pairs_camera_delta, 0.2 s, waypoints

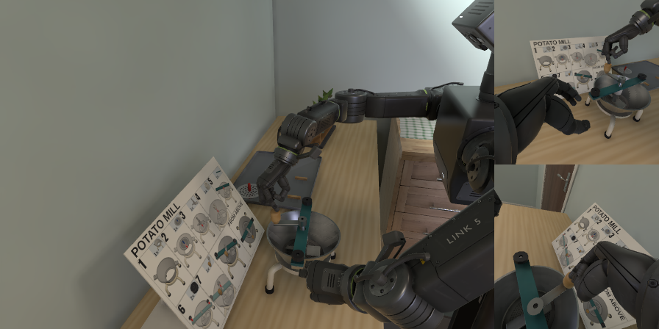R 70 107 756, 16 96 24, -92 23 -30, 0, tips 18 37 67, 15 37 103, 5 37 63, -8 34 56, -19 32 50. L 151 207 574, 27 37 89, 94 11 -33, 37, tips 12 -15 104, 20 -64 105, 5 -64 106, -8 -34 56, -18 -32 50. Base. Camera 1498, -7 -88 -47

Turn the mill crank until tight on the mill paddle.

R: position x=+18 y=-18 z=+41 rotation rx=+0.3 ry=+0.1 rz=-0.2 thumb thumb_x=+1 thumb_y=+1 thumb_z=+1 index index_x=-1 index_y=+6 index_z=+3 middle middle_x=+0 middle_y=+0 middle_z=+0 ring ring_x=+0 ring_y=+0 ring_z=+0 little little_x=+0 little_y=+0 little_z=+0 | L: position x=+0 y=+0 z=+0 grip=+1 thumb thumb_x=+0 thumb_y=+0 thumb_z=+0 index index_x=+0 index_y=+0 index_z=+1 ring ring_x=+0 ring_y=+0 ring_z=+0 little little_x=+0 little_y=+0 little_z=-1 | base forward=+0 left=+0 turn_left=+0.0
